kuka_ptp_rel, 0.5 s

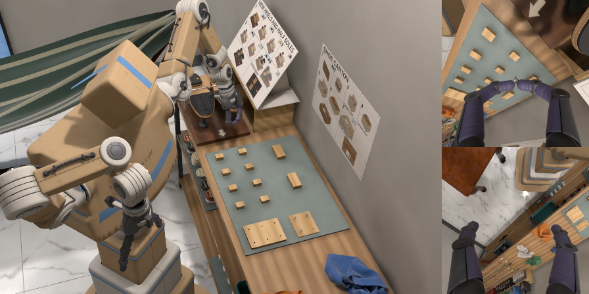R joints 160 29 -118 115 -78 58 76, 279 -238 500, 0 0 -100, 0 100 0, 126, tips 0 -74 146, 0 74 147. L joints 34 125 -104 121 -4 2 -5, 101 585 169, 31 2 -95, -6 100 0, 3, tips 0 11 131, 0 -9 131. Torso joints 592. Base. Camera 818 -795 1619, -35 61 -72, 86 51 1

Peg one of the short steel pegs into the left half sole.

R: PTP_REL {A1 -0.05, A2 -0.06, A3 -0.03, A4 -0.08, A5 0.00, A6 -0.02, A7 -0.05}
L: PTP_REL {A1 4.23, A2 0.92, A3 -13.62, A4 -21.90, A5 7.52, A6 21.85, A7 -5.67}
L: GRIP(0.0)
